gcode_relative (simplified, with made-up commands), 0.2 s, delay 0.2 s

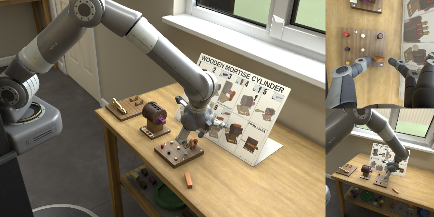R 457 -453 865, 24 21 -95, 96 -22 19, 48, tips 0 -37 176, 30 125 157, 0 35 178, -30 125 157. Camera -364 -1014 1597, 64 56 -52, 66 -75 0

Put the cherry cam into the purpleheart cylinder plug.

G91 G1 X-0.1 Y-0.5 Z-2.1 A0.0 B0.0 C0.0 S34.6
M100 (thumb) 0.0 4.9 0.0
M100 (middle) 0.0 -9.7 1.1
